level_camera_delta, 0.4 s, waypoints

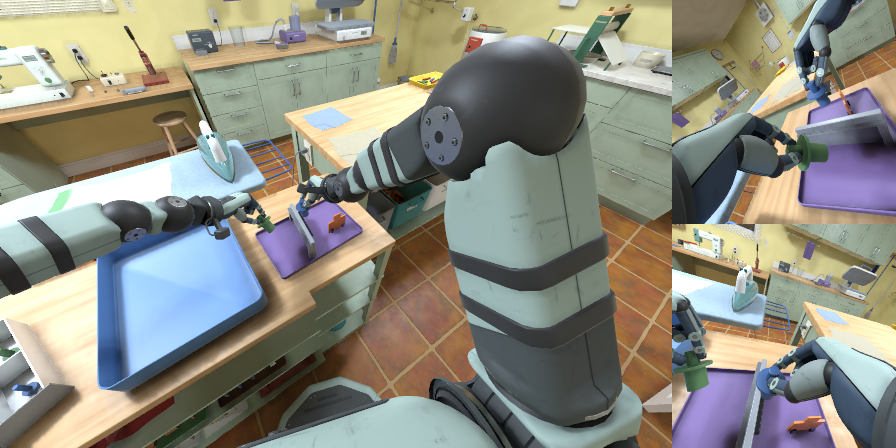R -82 421 440, -52 85 -1, -12 -7 99, 1, tips 14 31 104, 19 53 108, 5 36 63, -8 33 56. L -209 445 403, 33 93 17, -34 28 -90, 1, tips 16 -31 104, 19 -53 108, 5 -37 63, -8 -34 55. Base. Head -14 49. Camera 1405, 0 76 65, 100 0 0

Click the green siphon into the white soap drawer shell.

R486499476500494500499t503514495i499486495m500500500r500500500 L483493511513523521499t502488495i498512497m500500500r500501501 B500500500 E501500
